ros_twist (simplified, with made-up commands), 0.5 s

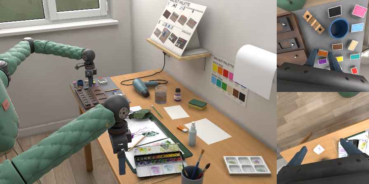R 608 -607 191, 0 0 -100, 0 100 0, 110. L 604 466 27, 0 0 -100, 26 97 0, 38. Base. Camera 483 -1450 857, 21 88 -43, 97 -24 -2

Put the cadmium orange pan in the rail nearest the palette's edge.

right_twist: {linear: {x: 0.000, y: 0.000, z: 0.000}, angular: {x: 0.00, y: 0.00, z: 0.00}}
right_gripper: {position: 0.110}
left_twist: {linear: {x: -0.001, y: 0.000, z: 0.000}, angular: {x: 0.00, y: -0.01, z: 0.00}}
left_gripper: {position: 0.000}
cmd_vel: {linear: {x: 0.000, y: 0.000}, angular: {z: 0.000}}
